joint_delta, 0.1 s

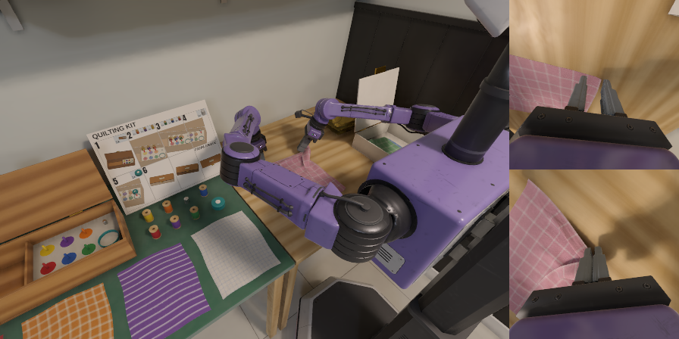R joints 65 37 108 89 -83 -81 -158, 586 -94 39, 21 33 -92, 77 -64 -5, 6. L joints 90 23 75 63 -44 -90 -27, 600 115 46, -10 -17 -98, 99 0 -10, 28. Torso joints 691. Base. Camera -65 541 717, 64 -38 -67, -53 -85 -2

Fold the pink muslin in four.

R500501500501500500501499 L527529487567482521557500 B500500500
